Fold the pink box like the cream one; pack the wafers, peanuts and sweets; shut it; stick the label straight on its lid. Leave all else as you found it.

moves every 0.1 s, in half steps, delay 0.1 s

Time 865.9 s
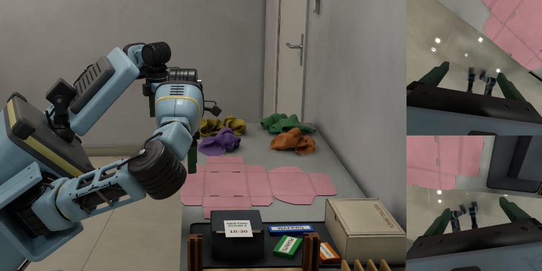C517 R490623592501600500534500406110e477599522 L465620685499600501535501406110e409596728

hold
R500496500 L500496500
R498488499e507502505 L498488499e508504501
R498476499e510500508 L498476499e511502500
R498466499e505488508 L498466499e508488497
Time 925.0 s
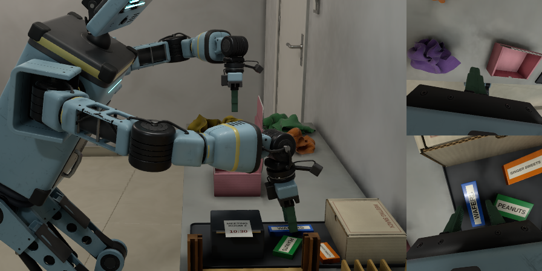C517 R557655567521598501506500400051e473592540 L528618706500598482498482402000e477575773

R500512500
hold
hold
R500500500500500500497
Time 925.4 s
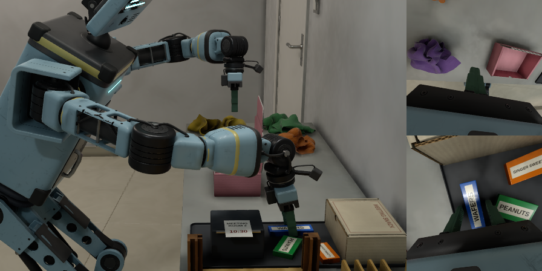C517 R556658567521598501506500400051e473593540 L528618706500598482498482402000e477575773

hold
R500500500499500502497
R500500500500500500497
hold
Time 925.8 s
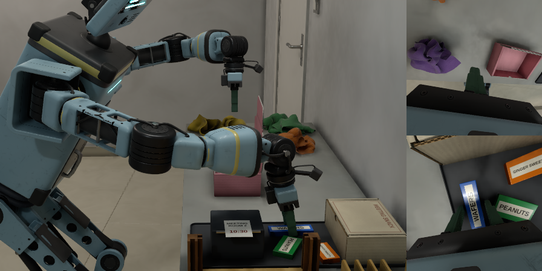C517 R556658567520598501506500400045e473593540 L528618706500598482498482402000e477575773

R500500500500500500497
hold
R500500500500500500497
hold
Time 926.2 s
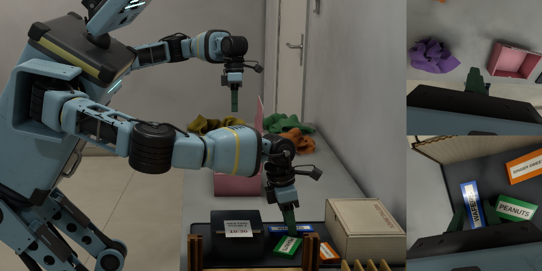C517 R557658567521598501506500400039e473593540 L528618706500598482498482402000e477575773

R500500500500500500497
hold
R500500500500500500497
hold
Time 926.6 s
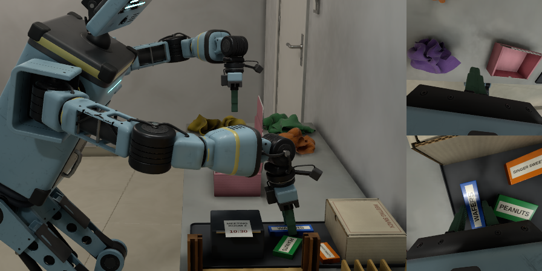C517 R557658567521598501506500400034e473593540 L528618706500598482498482402000e477575773

R500500500500500500497
hold
R500500500500500500497
hold
R500500500500500500497
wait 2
R500456500
R499412502
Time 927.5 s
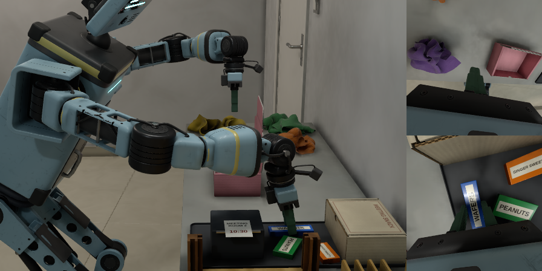C517 R557658567521598501506500400032e473593540 L528618706500598482498482402000e477575773

R497392503
R489402513e499452491
R471430538
R450464565
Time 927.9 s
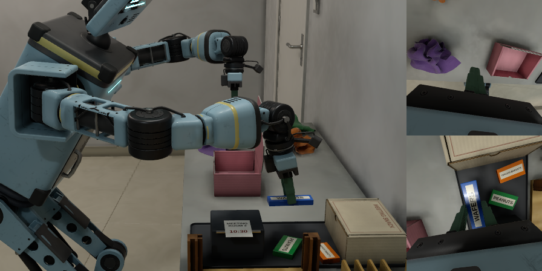C517 R555636570521598501505500400032e473584538 L528618706500598482498482402000e477575773

R438486579502502501500
R437496583
R437502583501502503500
R437502583e507496509
